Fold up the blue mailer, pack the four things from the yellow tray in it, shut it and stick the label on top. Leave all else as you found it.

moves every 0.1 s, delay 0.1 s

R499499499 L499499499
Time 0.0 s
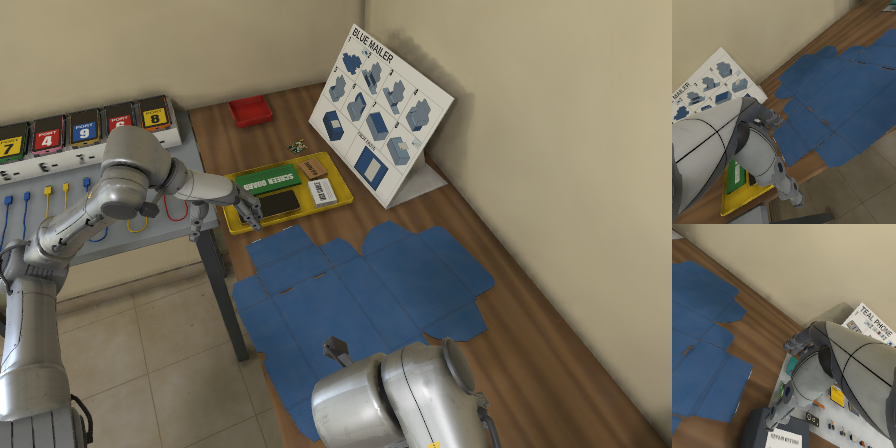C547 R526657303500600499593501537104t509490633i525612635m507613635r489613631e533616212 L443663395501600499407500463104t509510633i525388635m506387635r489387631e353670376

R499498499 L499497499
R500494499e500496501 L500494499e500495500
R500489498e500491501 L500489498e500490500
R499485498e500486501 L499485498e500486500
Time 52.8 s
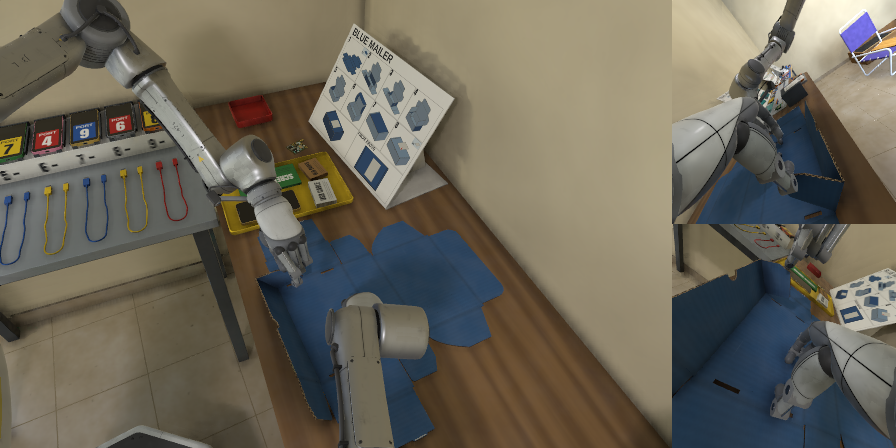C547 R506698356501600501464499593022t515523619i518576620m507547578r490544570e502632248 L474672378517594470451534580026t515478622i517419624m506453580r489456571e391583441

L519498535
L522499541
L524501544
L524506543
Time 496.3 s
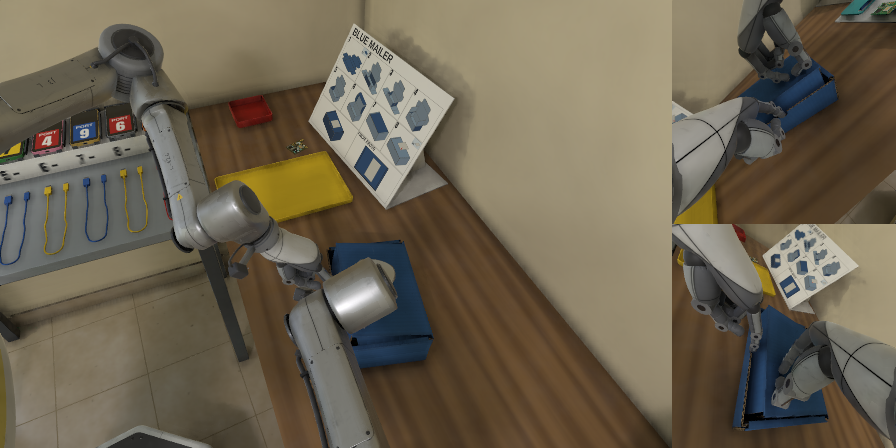C547 R508673358500600499526501597000t517535622i520556624m507547580r489544572e507617245 L478678370487599496402486485000t527415601i534376629m505457570r489459563e405595435

Rt501505500 L501499508499509507500i497501501
L500500506500505505500i496503502
Rt501504500 L499501503500501503500i496502501
Rt501504500 Li496503502
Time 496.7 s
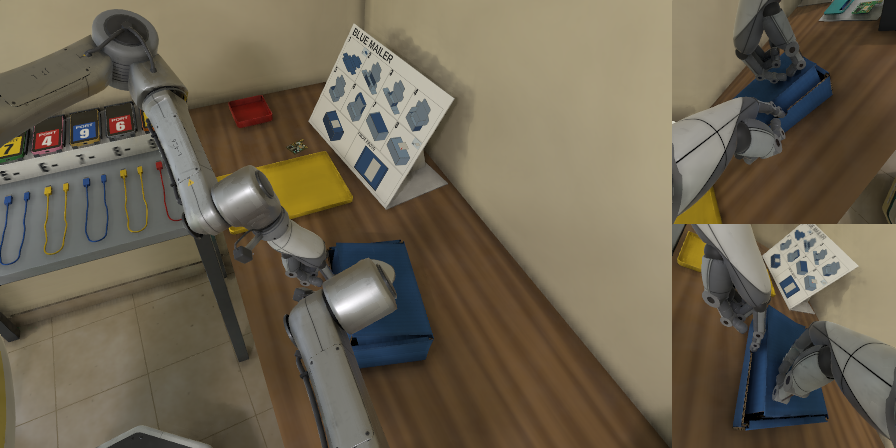C547 R508673357500600499526501597000t518540622i520556624m507547580r489544572e507617245 L478677372481598496402481495000t527415601i534376629m505457570r489459563e405591435

Rt501504500 Li495504502
Rt501505500 Li495505502
Rt500504499i500496498m500500499 Li495507502
Rt501513494i502486492m500500497r500500497 Li495506502
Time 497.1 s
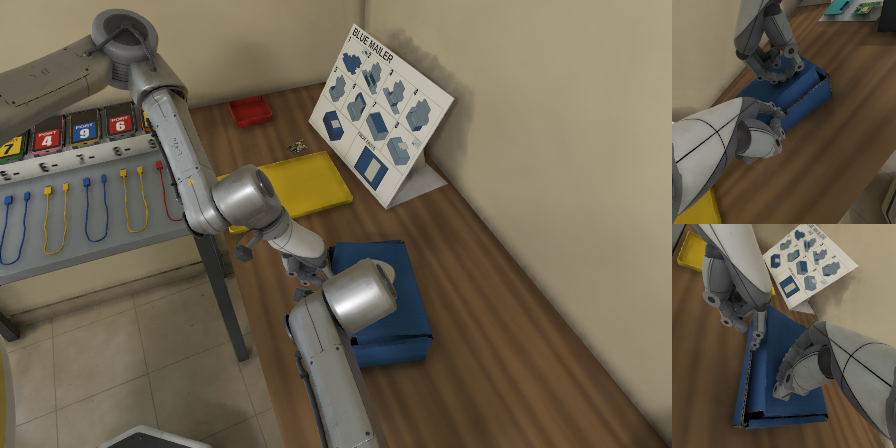C547 R508673357500600499526501597000t518543623i520556624m507547580r489544572e507617245 L478677372482598496402481495000t527415601i532378629m505457570r489459563e405591435

Rt503522489i505478485m500500496 Li495507503
Rt503525487i505477483m500500496r500500497
Rt503524487m500500497r500500497 L497502501i497506503
Rt503524487m500500497r500500497 L495497501i497507503
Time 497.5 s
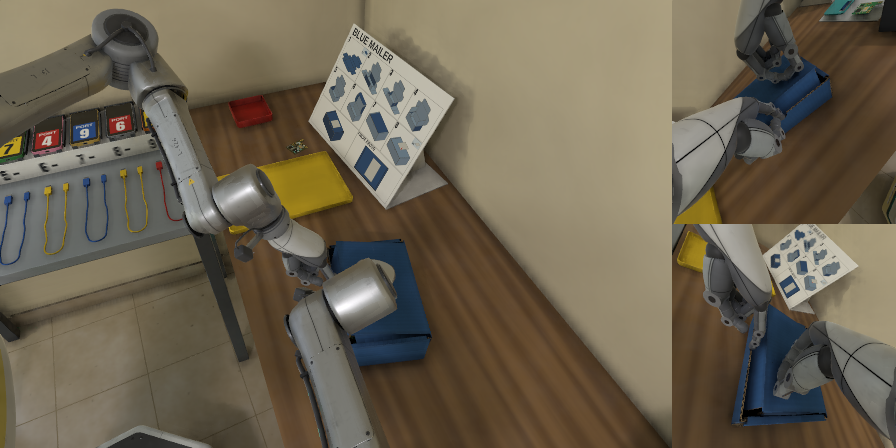C547 R508673357500600499526501597000t519545621i520554623m507547576r489544568e507617245 L478676372482598496402481495000t527415601i530379630m505457570r489459563e405591435

R499500500t503524487m500500497r500500497 L493493501
R499501500t503524488m500500497r500500497 L490489499e500486499
R498502500t503524488m500500497r500501497 L487486499i501501500e497484501
R498506499t503524488m500500497r500501497 L483482504i503497499e488484506
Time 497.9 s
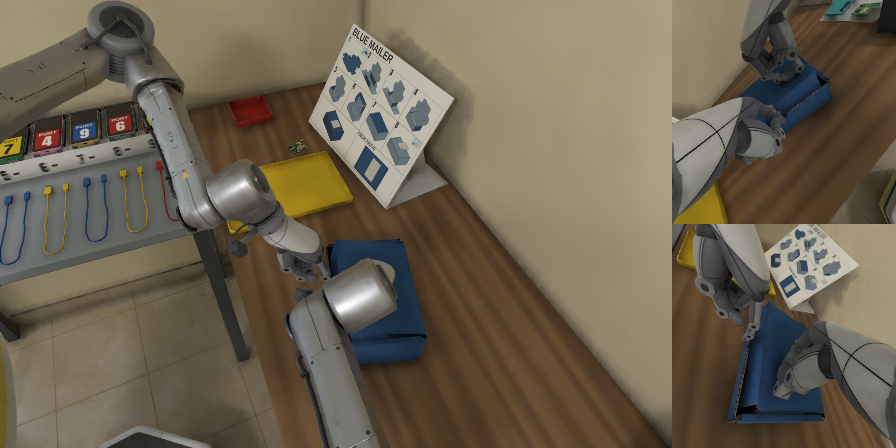C547 R508673358500600499526501597000t519545621i520554623m507547572r489544564e507618245 L475672373481598496402480494000t527415601i528386633m505457570r489459563e403586436

R497510499t503524488m500500497r500501497 L480479513i503496498e479483510
R498512500t503524488m500501497 L484474524i502496498e473478511
R498512500t503524488r500501498 L489472531i501498499
R499511499t503524488m500501499r499502499 L493473530
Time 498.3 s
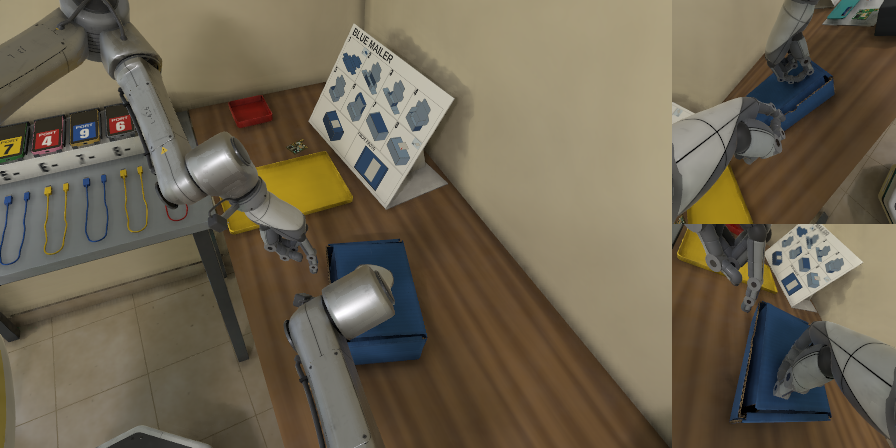C547 R507678358500600499526501597000t519545621i520554623m507548568r489545561e506621245 L468663382480598496402480494000t527415601i531382631m505457570r489459563e391578441

R499508499t503524488m500501499 L495477525
R499506499t503524488 L497486514
R499505499t503524488
Rt503524488
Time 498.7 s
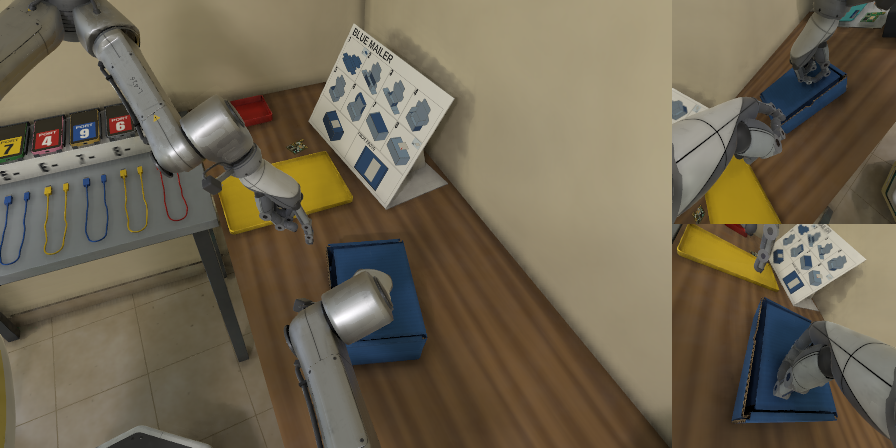C547 R507680358500600500526500597000t519545621i520554623m507549567r488547560e506622245 L467656388480598496402480494000t527415601i531381631m505457570r489459563e385572442

R499504499t503524488
R499499499t503524488
R499493499t503524488
R500487499t503524488 L499499500
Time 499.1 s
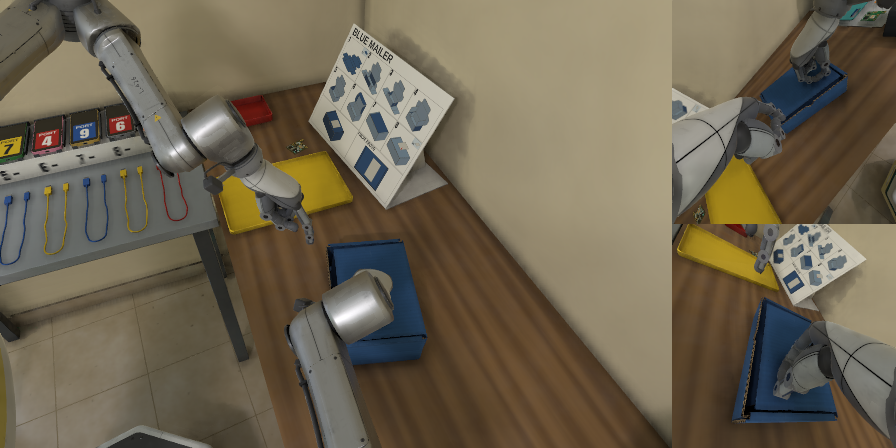C547 R507679358500600499526501597000t519545621i520554623m507549567r488547560e506622245 L467656389480598496402480494000t527415601i531381631m505457570r489459563e386573442

R500483499t503524488
R499488499t503524488
Rt503524488
Rt503524488
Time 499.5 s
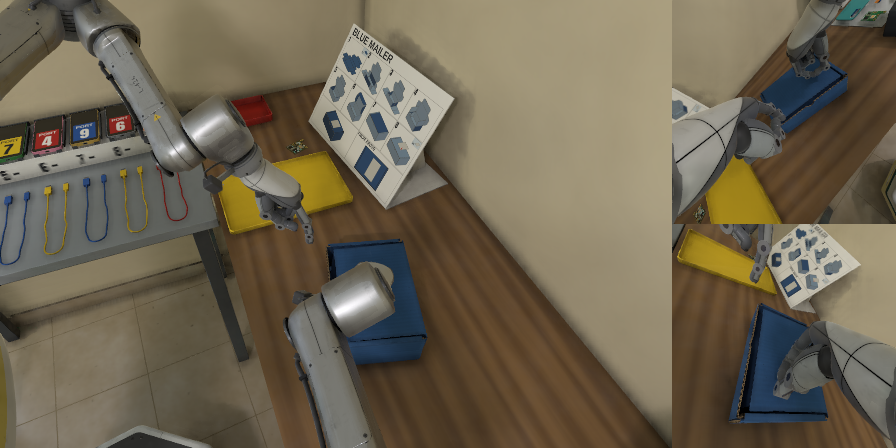C547 R507675358500600499526501597000t519545621i520554623m507549567r488547560e507619245 L467656389480598496402480494000t527415601i531381631m505457570r489459563e385572442

Rt503524488
Rt503524488
Rt503524488
Rt503524488 L499499498
Rt503524488 L499499498
Rt503524488
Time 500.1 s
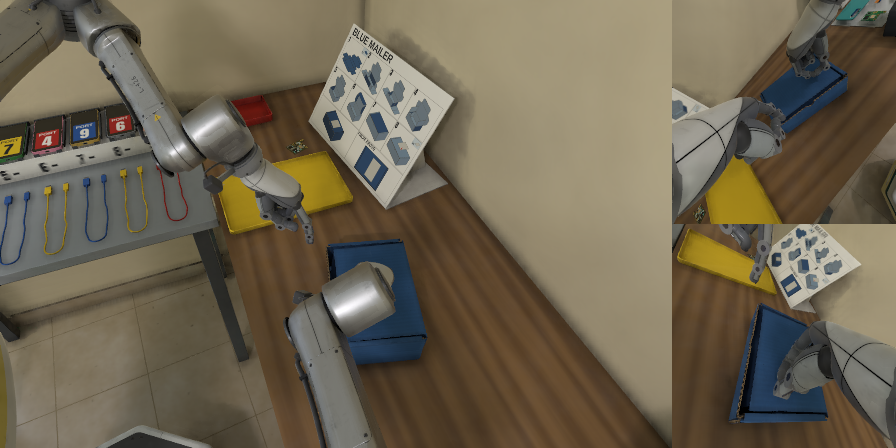C547 R507675358500600499526501597000t519545621i520554623m507549567r488547560e507619245 L467656388480598496402480494000t527415601i531381631m505457570r489459563e386572442

Rt503524488
Rt503524488
Rt503524488
R499497499t503524488 L499497499
R499491499t503524488e500490501 L499491499e503491499
R499482499t503524488e500481502 L499483499e503482499
R499475499t503524488e500476502 L499476499e503477499
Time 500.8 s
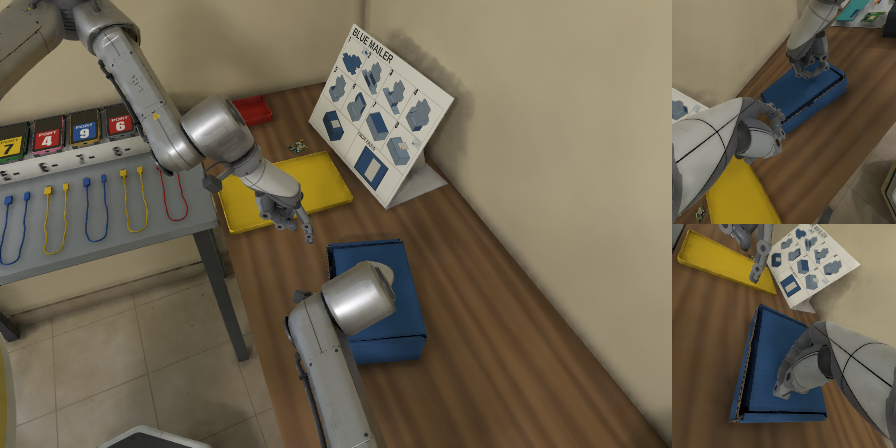C547 R508672358500600499526501597000t519545621i520554623m507549567r488547560e507615245 L467654388480598496402480494000t527415601i531381631m505457570r489459563e386568442

R499473499t503524488e501475502 L499472499e502476499
R500472500t503524488e501475502 L499471499e501475499
R500474500t503524488e501477502 L499474499e502477499
R499477499t503524488e500479501 L499478500e502479499
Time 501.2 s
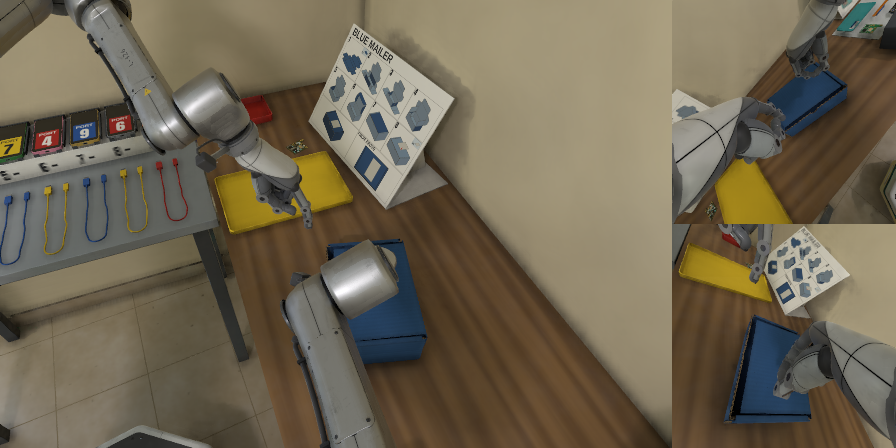C547 R508661358500600499526501597000t519545621i520554623m507549567r488547560e507604245 L467642388480598496402480494000t527415601i531381631m505457570r489459563e385558442

R499482499t503524488e499481501 L499482499e503482500
R499488499t503524488e499486502 L499488499e504487500
Rt503524488 Le503496500
Rt503524488
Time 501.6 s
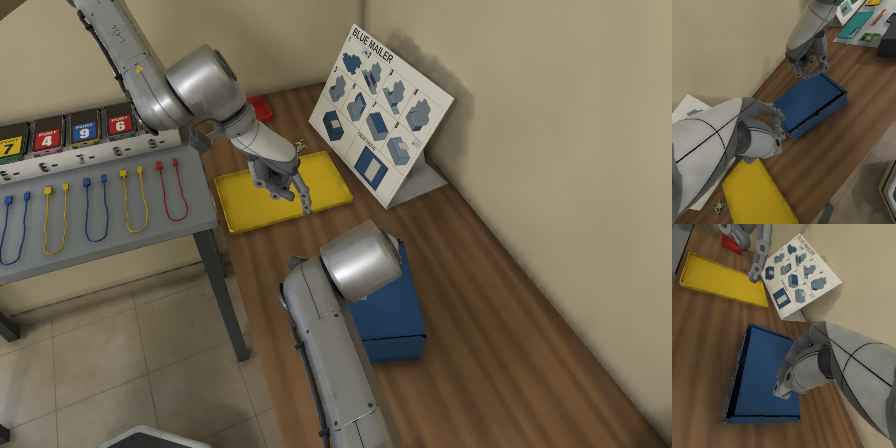C547 R507655358500600499526501597000t519545621i520554623m507549567r488547560e507598245 L467636388480598496402480494000t527415601i531381631m505457570r489459563e386552442

Rt503524488
Rt503524488
Rt503524488
Rt503524488 Lt500501502
Rt503524488 Lt497512514i498502501m500503508
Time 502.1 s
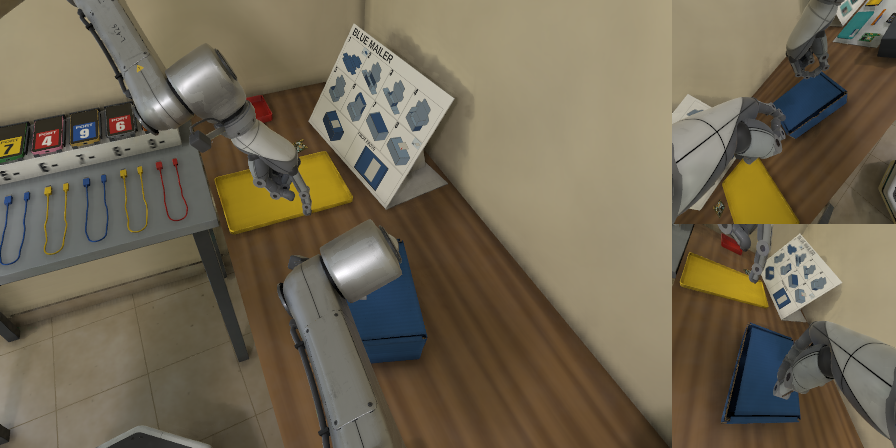C547 R507655358500600499526501597000t519545621i520554623m507549567r488547560e507599245 L467636388480598496402480494000t527415601i531381631m505457570r489459563e386552442

Rt503524488 Lt490545533i496504503m500492539r500500502
Rt503524488 Lt485575532i495507504m500461560r500499505
Rt503524488 Lt486574518i496505502m501438554r500499505
Rt503524488 Lt491554501i498503501m501445527r500498505
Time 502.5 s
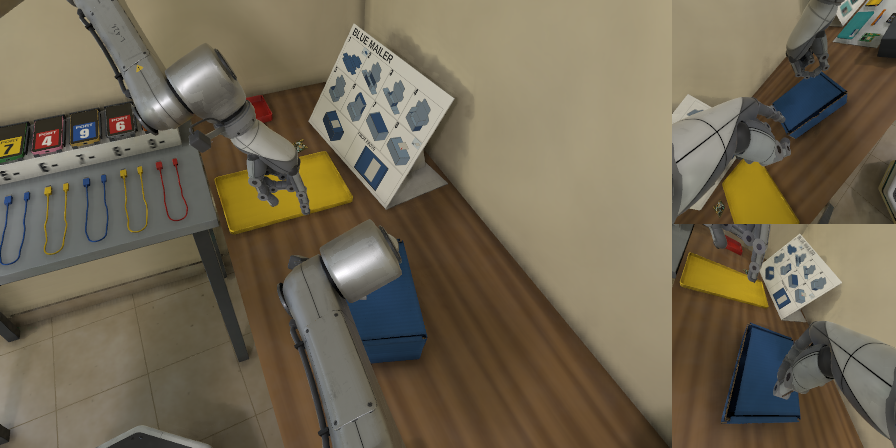C547 R508655358500600499526501597000t519545621i520554623m507549567r488547560e507599245 L467636388480598496402480494041t515469637i527386634m505438622r489459567e386552442

Rt503524488 Lt496528496m502468505r500498504
Rt503524488 Lt498513497m501483500
Rt503524488
Rt503524488
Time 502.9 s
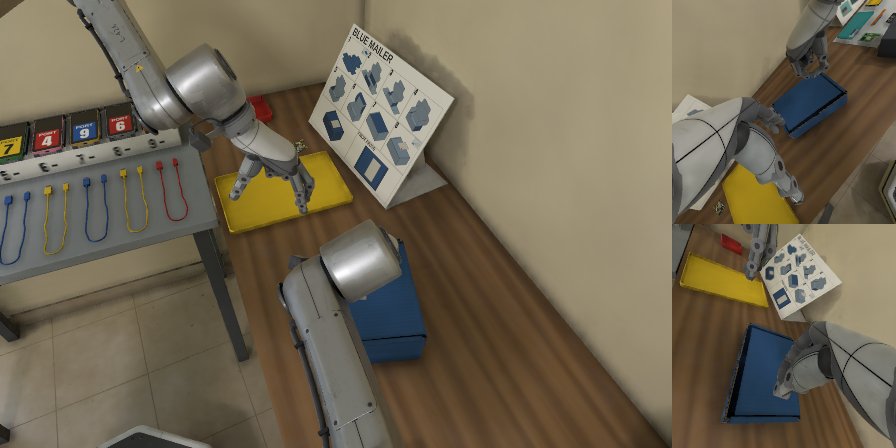C547 R507655358500600499526501597000t519545621i520554623m507549567r488547560e507599245 L467636388480598496402480494104t509509633i526387635m507390635r489457571e386552442

R498499493501503499500t502521490i504480486m500500501 L504501501500503500500t500498501i500506501m500505500
R495500480504509497500t500508496i501493494m500501503r501498504 L513504504500509498500t501495501i500508501m500505500
R492501468507514496500t498492500i498511500m500497507r501497508 L520507506499514497500m500505500
R490502461508516496500t498485501i498518501m500498510r501497510 L523509506499516497500t500497500i500504500m500505500
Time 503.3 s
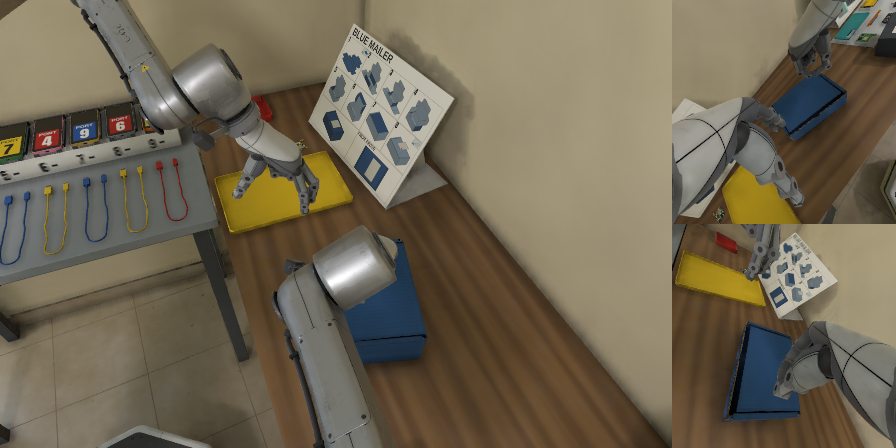C547 R506655353503600503534497594000t519544621i520555623m507549569r489545562e504604236 L471638390481598498402481502098t509507634i525394636m507392635r489456571e387553441

R490503458508517495500 L525509507498517496500i500504500m500505500
R490503459508517494500m500500505 L525509509498517496500i500504500m500505500
R490503460508518494500 L524509509499517496500i500504499m500505500
R489504458509518495500m500500502 L524508509499517496500t500499499i500504500m500505500
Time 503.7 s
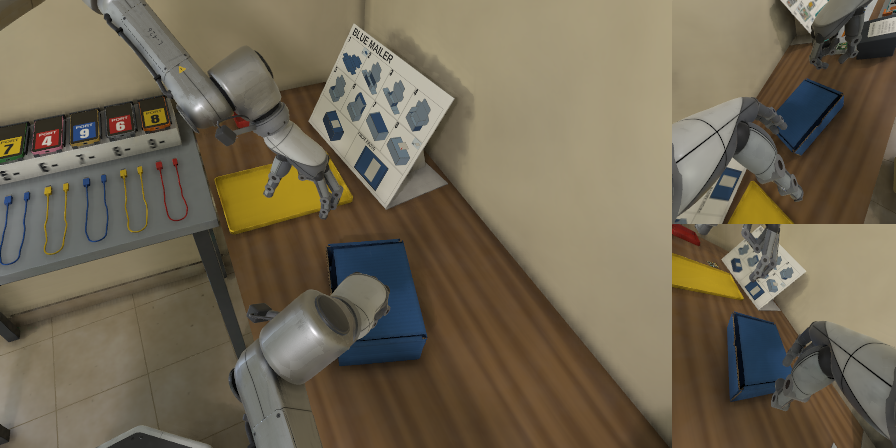C547 R503656336512598513555482582013t516530622i518572624m507547579r490543571e494616219 L481642393485599499405486527090t510504634i525399636m507398635r489456571e393555439

R488505453509517494500t500499500e467522458 L524508509498517496500t501496500i500505500m500505500e521502491
R487507448508515492500e463517453 L524508509499517496500t501495500i500506500m500505500
R487509445508513492500e458512449 L524508508499517496500t501495500m500505500
R487511443507510491500e455504445 L524509508499517496500t501496500i500505500m500505500
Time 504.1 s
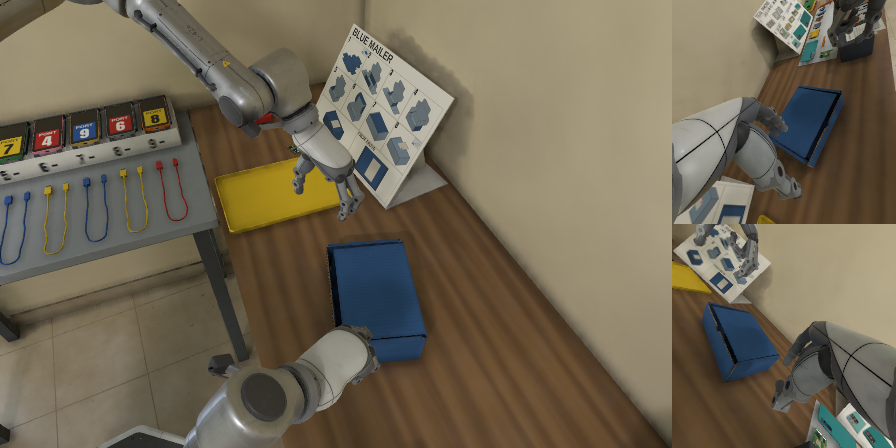C547 R499658317525594522570467564014t516529622i518572624m507547580r490543571e478623199 L492646397490599500414491551079t510500634i525406635m507404635r489456571e402558436

R487512443507507491500e454494445 L525510509499518496500t501495500i500506500m500505500
R488513444506506491500e454486447 L524510510499518496500t501495500m500505500
R489513443506505490500e455480452 L523510509499517496500t501495500i500505500m500505500
R490513443506505490500e458474456 L523509509499516496500t501495500i500505500m500505500
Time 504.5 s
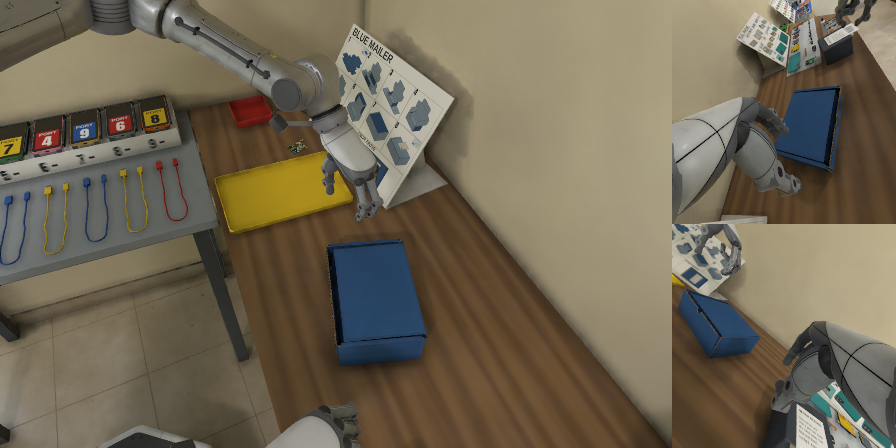C547 R495663293539588527571452552014t516529622i518572624m507547580r490543571e459618176 L503650402495600500430497571067t511494634i525412635m507411635r489456571e410571432

R490514442506505491500e461472463 L518507507499513497500t501495500i500505500m500505500
R490514442506505491500e466471470 Lt501495500i500505500m500505500
R491517448506505490500e475478478 L501500501t501495500i500505500m500505500
R494522459507504490500 Lt501495500i500505500m500505500
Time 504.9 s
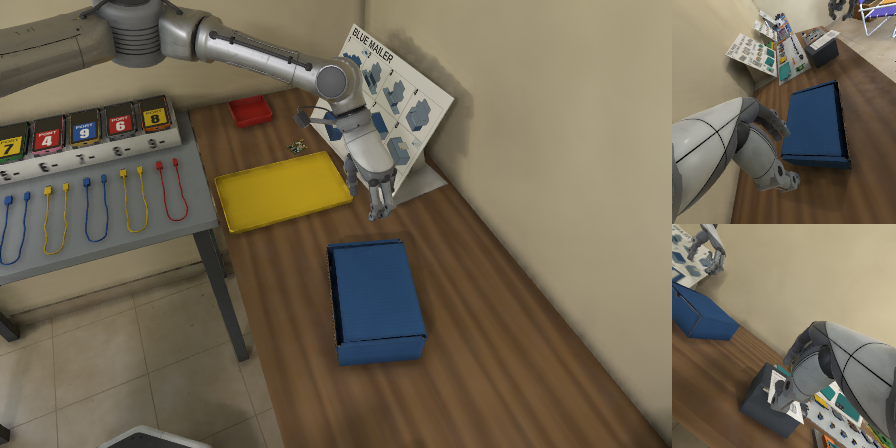C547 R492668270553579531567439542014t516529622i518572624m507547580r490543571e445606163 L509653404498600499441500581055t512489634i525418635m507417635r489456571e415577428

R500527474506502491500 Lt501495500i500505500m500505500
R505530490505501492500 Lt501495500i500504500m500505500
R506525501503501494500 Lt501495500i500504500m500505500
R503512503 Lt501495500i500504500m500505500
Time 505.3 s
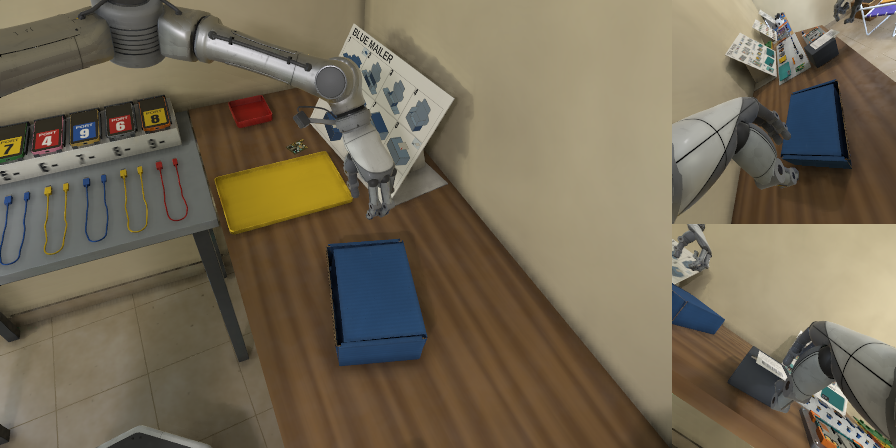C547 R493679261563568536559427534014t516529622i518572624m507547580r490543571e440613165 L509653404498600499440500580043t513482634i525424635m507423635r489456571e415577427

R499502501500500499500 Lt501496500i500504500m500505500
Lt501496500i500504500m500505500
Lt501496500i500505500m500505500
Lt501496500i500505500m500505500
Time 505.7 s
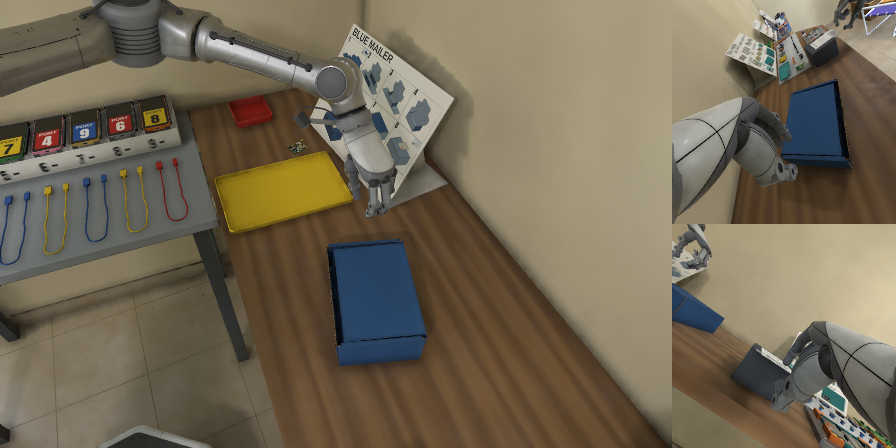C547 R494681261564567537558426534014t516529622i518572624m507547580r490543571e440614165 L509653404498600499440500580032t514477634i525429635m507430635r489456571e415577428

Lt501496500i500505500m500505500
Lt501496500i500505500m500505500
Lt501496500i500505500m500505500
R499499500 L498499501t501496500i500505500m500505500
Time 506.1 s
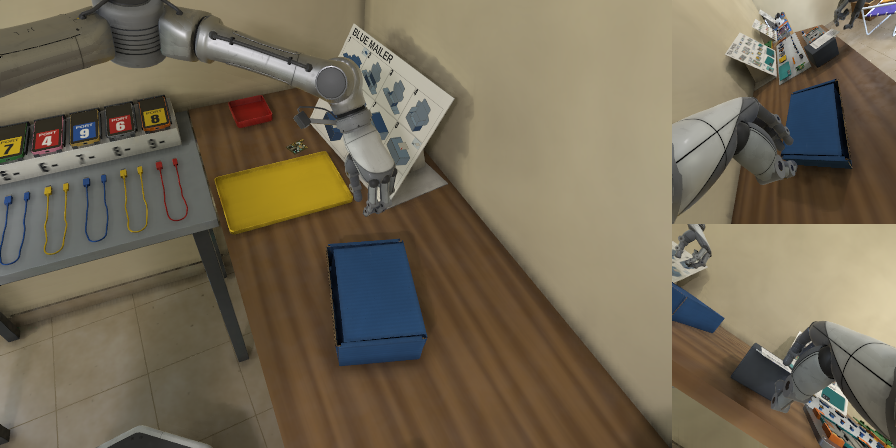C547 R494681261564567537558426534014t516529622i518572624m507547580r490543571e440614165 L509653404498600499440500580021t515473634i525436635m507436635r489456571e415577428

Lt501496501i500505500m500505500
L498499501t501496501i500505500m500505500
Lt501495500i500505500m500505500
Lt501494500i500505500m500504500
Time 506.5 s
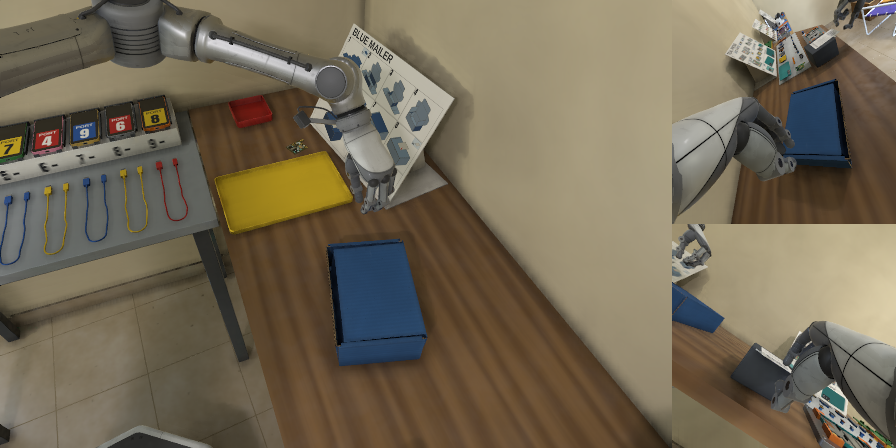C547 R494681261564567537558426534014t516529622i518572624m507547580r490543571e440614165 L509653404498600499440500580010t516468635i526442636m507442635r489456571e415577428

Lt501494500i500503500
R500499501 Lt501495500
R508499505 Lt501494500
R516498511 Lt501495500
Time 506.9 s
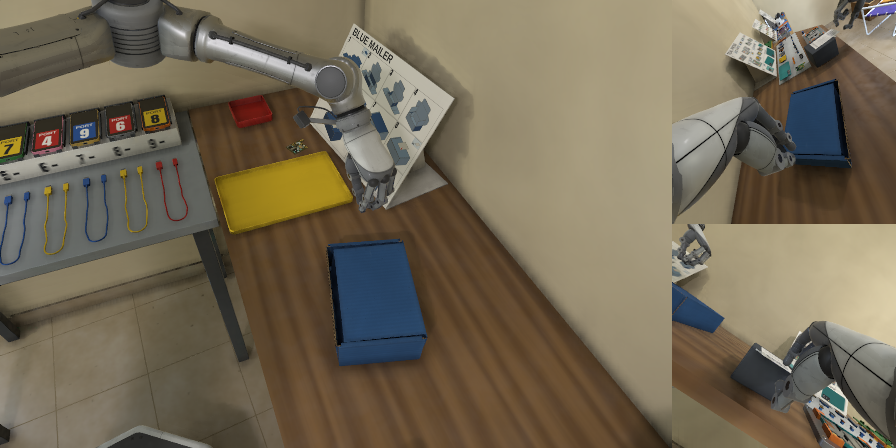C547 R494681262564567537558426534014t516529622i518572624m507547580r490543571e440615165 L509653404498600499440500580000t517461634i526445636m507445635r489456571e415577428

R520498514 Lt501495500
R519499514 Lt500498499i500501499m500501499
R512499510 Lt501487495i498507497m499506497r500500498
Lt503475488i496513494m499512493r500500497
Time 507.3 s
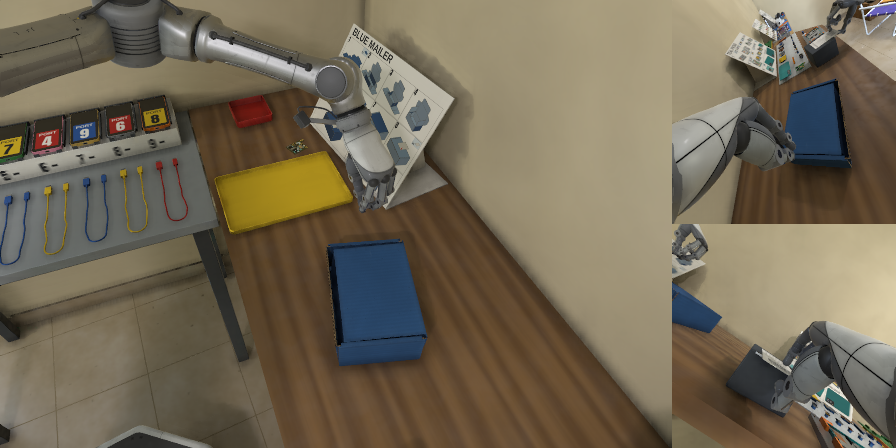C547 R503681267564567537558426534014t516529622i518572624m507547580r490543571e444618169 L509653404498600499440500580000t517457634i526445635m507446635r489456571e415577428

Lt504465481i495518491m498516490r500500497
Lt504467482r500500497
Lt504468483m497513492r500500497
Lt504468483r500500497
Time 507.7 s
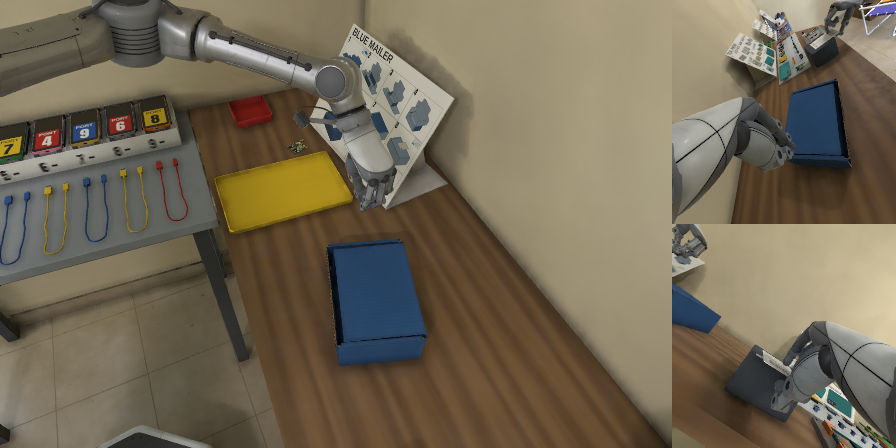C547 R503681267564567537558426534014t516529622i518572624m507547580r490543571e444618169 L509653404498600499440500580000t518452632i525444636m506453631r489456567e415577428

Rt500503500i500496500 Lt503471484m499506496r500500497
Rt501505500i501494500 Lt503472484r500499497
Rt501505500 Lt503472484m500502499r500499497
Rt501505500i501494500 Lt503472484r500499497
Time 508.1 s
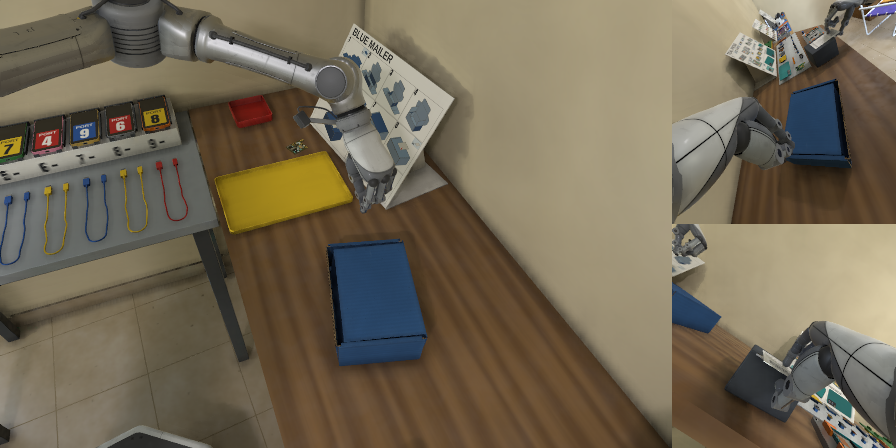C547 R503681267564567537558426534009t517532622i518568624m507547580r490543571e444618169 L509653404498600499440500580000t519449632i525443636m505459628r489456563e415577428

Rt501505500i500494500 Lt503472484r500499498
Rt501505500i500494500 Lt503472484
Rt501505500i500499499 Lt503472484r500498499
Rt501505500i500500499 Lt503472484
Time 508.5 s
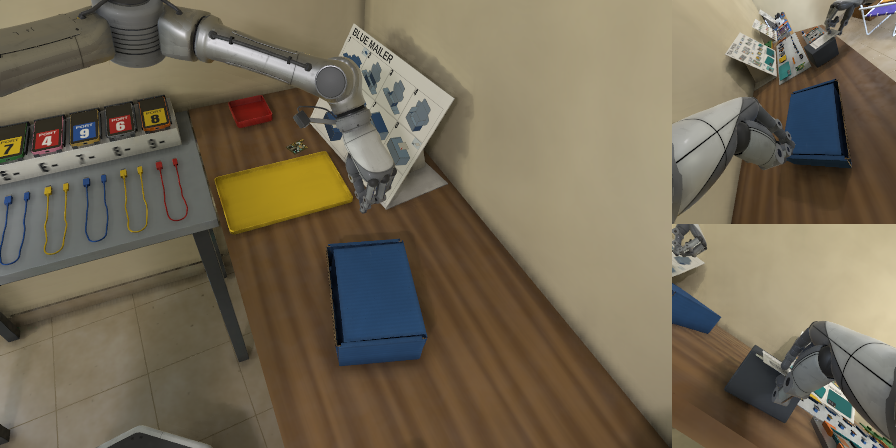C547 R503681268564567537558426534001t518538622i518564625m507547580r490543571e444618169 L509653404498600499440500580000t519449632i525443636m505459628r489455561e415577428

Rt501505500 Lt503473484
Rt501505500 Lt503473484
Rt500503498i500496498 Lt503473484
Rt501511494i503486493m500500497r500500498 Lt503473484
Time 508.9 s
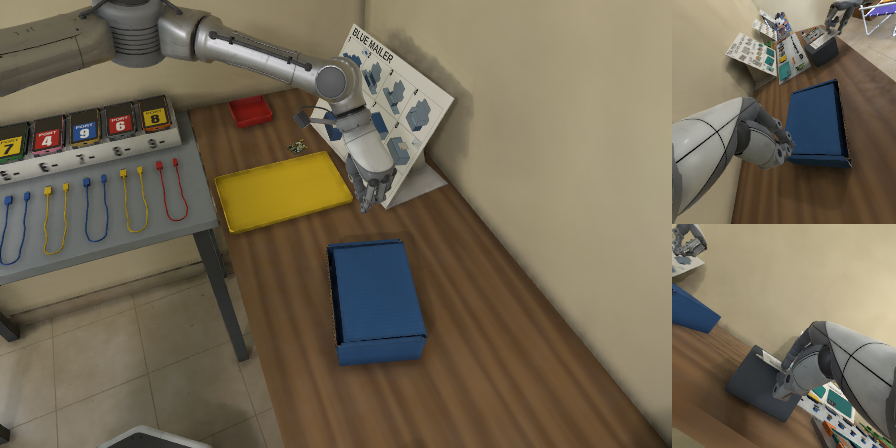C547 R503681267564567537558426534000t518543623i519565624m507547580r490543571e444618169 L509653404498600499440500580000t519449632i525443636m505459628r489453560e415577428

Rt502519490i505477487r500500497 Lt503473484
Rt502521489i505475484m500500496r500500497 Lt503473484
Rt501517492m500500497r500500497 Lt503473484
R499498501t501516492i505475484m500500497r500500497 Lt503473484
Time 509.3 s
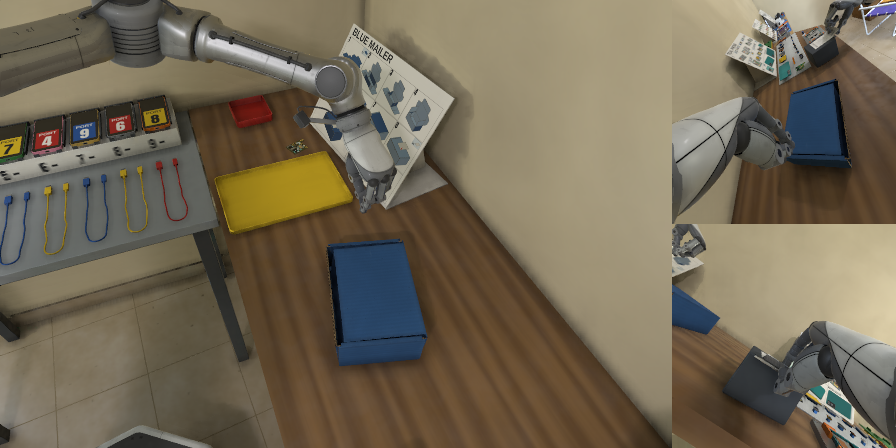C547 R504680268565567537557425534000t520549619i519564623m507547576r490543568e444618169 L509653404498600499440500580000t519449631i525442636m505459628r489453560e415577428

R502491502t500514493i505474484m500500497r500500497 Lt503473484
R504483503t500514493m500500497r500500497e509490498 Lt503473484
R505477503t501517492i505477485m500500497r500501497 Lt503473484
R506477503t501518492m500500497r500501497 Lt503473484
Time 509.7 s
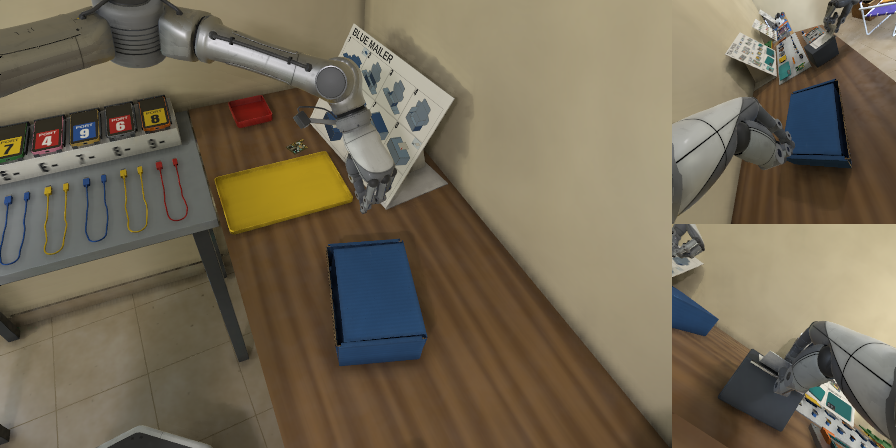C547 R505675268564567537558426534000t520548619i519560623m507547572r490543564e446614168 L509653404498600499440500580000t519449631i525442636m505459628r489453560e415577428

R504478503t501518492m500500497 Lt503473484
R502477502t501518492m500501497r499501498 Lt503473484
R500474501t501518492 Lt503473484
R500473503t501518492r499502499 Lt503473484
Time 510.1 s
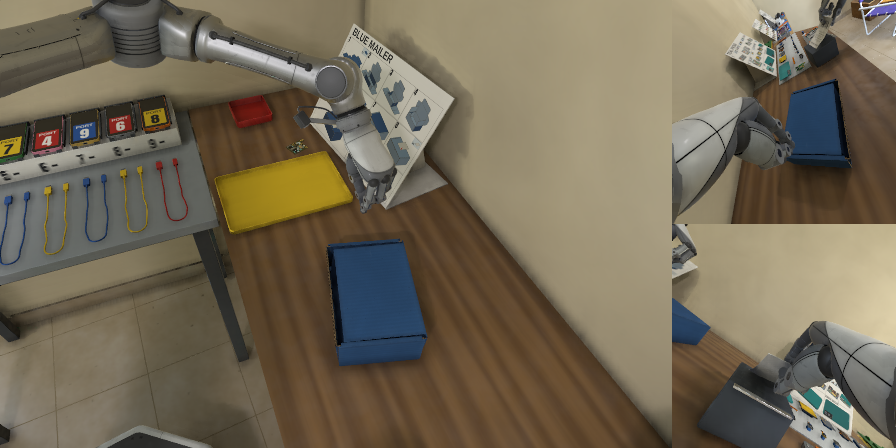C547 R507666269564568536558426534000t520548620i519560623m507548568r489545561e448609166 L509653404498600499440500580000t519449631i525442636m505459628r489453560e415577428

R500472508500501500500t501518491 Lt503473484
R503475518500504500500t501518491e507510508 Lt503473484
R506482532500508499500t501518491e509537522 Lt503473484
R509489542500510499500t501518491e510557536 Lt503473484
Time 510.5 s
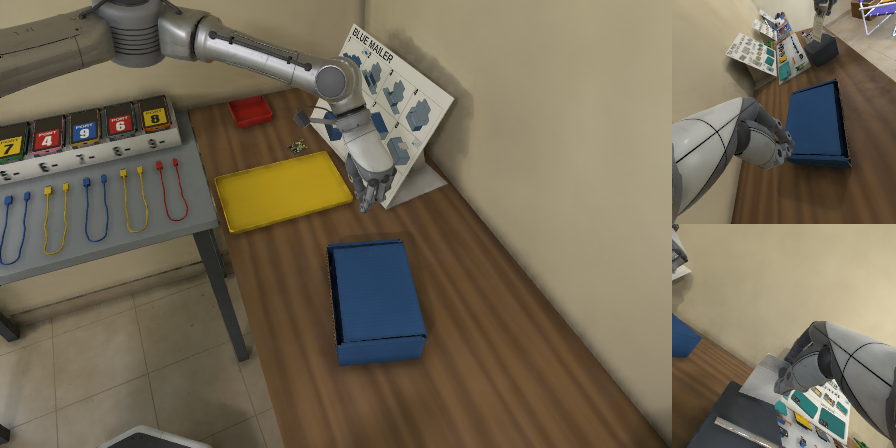C547 R508655274565568534560426532000t519548620i519560623m507548568r489547560e451613169 L509653404498600499440500580000t519449631i525442636m505459628r489453560e415577428

R511492545500511500500t500518491e512562546 Lt503473484
R511492545500511500500t500518491i505478484e514558554 Lt503473484
R510492545500511500500t500518491e515552560 Lt503473484
R510492545500511499500t500518492e515545564 Lt503473484
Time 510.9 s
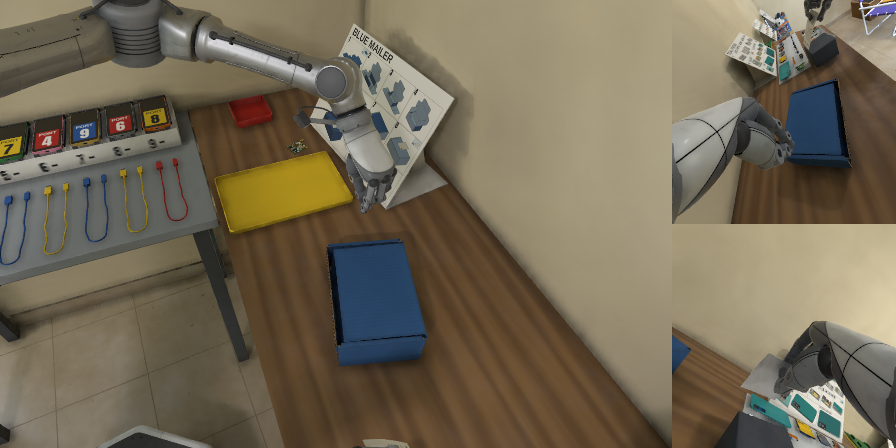C547 R514652292570568523564426522000t519548620i519560623m507548568r489547560e456637190 L509653404498600499440500580000t519449631i525442636m505459628r489453560e415577428

R510492544500510499500t500518492e514538566 Lt503473484
R510492544500510500500t500517492e514531567 Lt503473484
R509493546500509500500t500517492e513525569 Lt503473484
R506495550500508500500t500517492e511518570 Lt503473484
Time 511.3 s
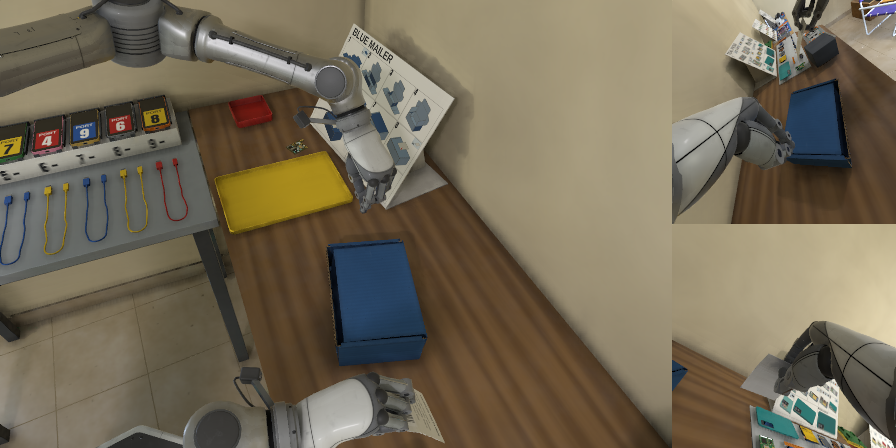C547 R519650311573568512566426512000t519548620i519560623m507548568r489547560e462651218 L509653404498600499440500580000t519449631i525442636m505459628r489453560e415577428

R501496554500505500500t500517492e509513568 Lt503473484
R496496555500502500500t500517492e506508564 Lt503473484
R492497555t500517492e504504560 Lt503473484
R492497554t500517492e502500557 Lt503473484
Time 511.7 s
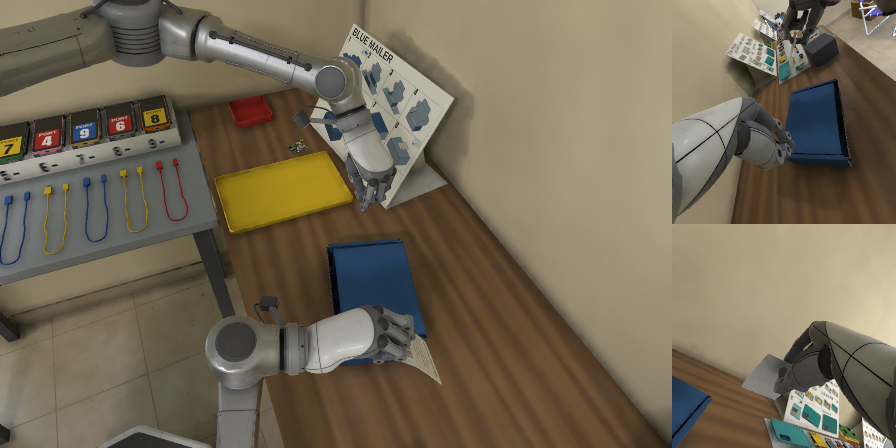C547 R520648334574567507567426508000t519548620i519560623m507548568r489547560e464655245 L509653404498600499440500580000t519449631i525442636m505459628r489453560e414577428

R493497553t500517491e501497554 Lt503473484
R494498552t500517491e499494552 Lt503473484
R495500551t500517492i505477484e498492550 Lt503473484
R496505543t500517492e497492541 Lt503473484
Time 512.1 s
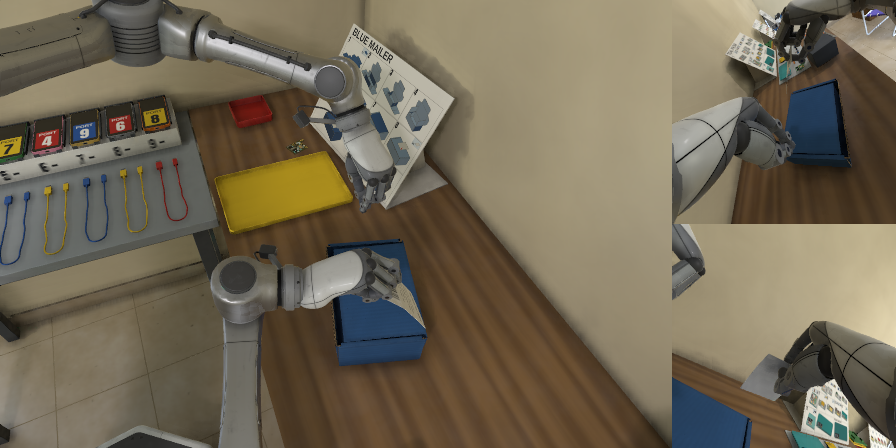C547 R517648357574567507567426508000t519548620i520560623m507548568r489547560e463653268 L509653405498600499440500580000t519449631i525442636m505459628r489453560e414577428

R498514528t500517492e496496525 Lt503473484
R500516513t500518491 Lt503473484
Rt500518491i505478483 Lt503473484
R500501498t500518491 Lt503473484
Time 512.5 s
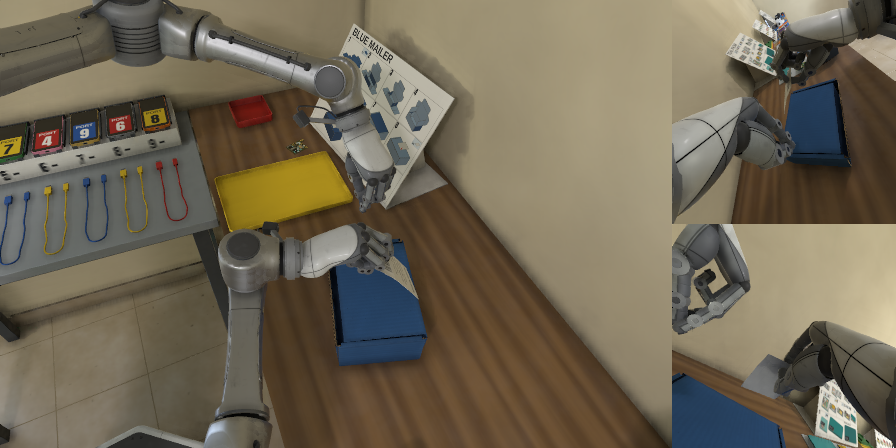C547 R517653368574567507567426508000t519548620i519559623m507548568r489547560e462652275 L509653405498600499440500580000t519449631i525442636m505459628r489453560e414577428

Rt500518491 Lt503473484
Rt500518491 Lt503473484
Rt500518491 Lt503473484
Rt500518491 Lt503473484
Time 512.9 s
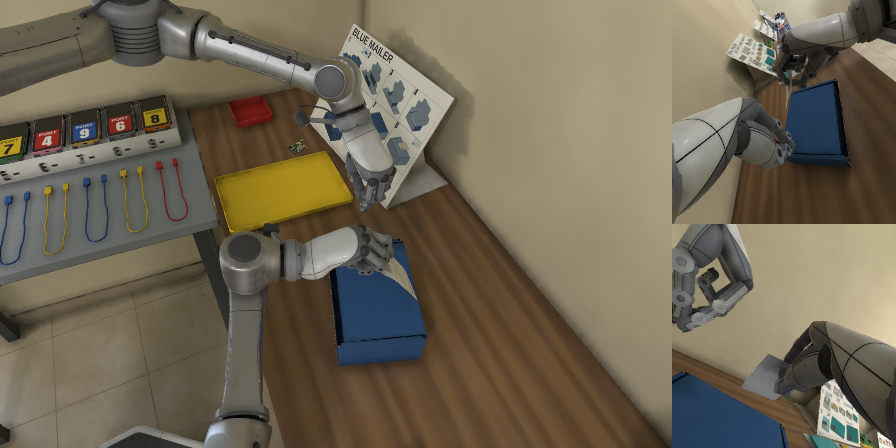C547 R517653368573567508567426508000t519548620i519559623m507548568r489547560e462652274 L509653405498600499440500580000t519449631i525442636m505459628r489453560e414577428

Rt500517491 Lt503473484
Rt500517491 Lt503473484
Rt500517492 Lt503473484
R500499498t500518492 Lt503473484
Rt500518492 Lt503473484
Rt500518492 Lt503473484
